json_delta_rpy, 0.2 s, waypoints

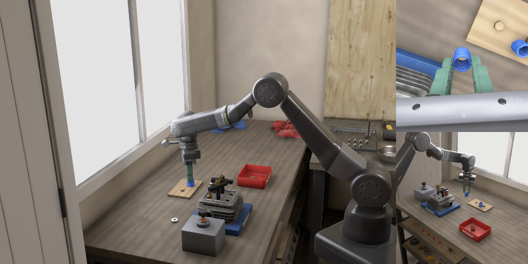R 637 315 107, 0 0 -100, 89 -46 0, 25. Base. Camera -633 1105 785, 79 -52 -31, -56 -83 -4

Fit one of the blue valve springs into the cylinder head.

{"arm": {"position": {"x": -26.8, "y": 4.4, "z": 20.7}, "rotation": {"roll": 0.0, "pitch": 0.0, "yaw": -9.4}, "grip": 0.00}, "base": {"forward": 0.1, "left": 0.0, "turn_left": 0.0}}
